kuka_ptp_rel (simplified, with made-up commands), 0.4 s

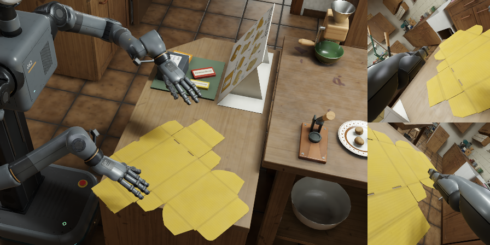R joints -4 46 -13 135 15 -79 44, 500 -286 875, 11 -4 -99, 98 -13 12, 27, tips 58 103 74, 33 140 100, 6 153 101, -22 144 97. L joints 33 47 -30 120 44 -67 24, 597 103 956, 18 -12 -98, -82 52 -22, 27, tips 58 -103 74, 33 -140 100, 6 -153 102, -22 -144 97. Torso joints 595. Base. Camera 861 -1195 2179, -12 69 -72, 98 21 4

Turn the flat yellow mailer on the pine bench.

R: PTP_REL {A1 2.62, A2 -2.14, A3 -10.46, A4 0.87, A5 -9.58, A6 2.70, A7 4.44}
R: GRIP(26.5)
L: PTP_REL {A1 -0.05, A2 -0.01, A3 -0.02, A4 -0.01, A5 -0.04, A6 0.05, A7 -0.01}
L: GRIP(26.7)
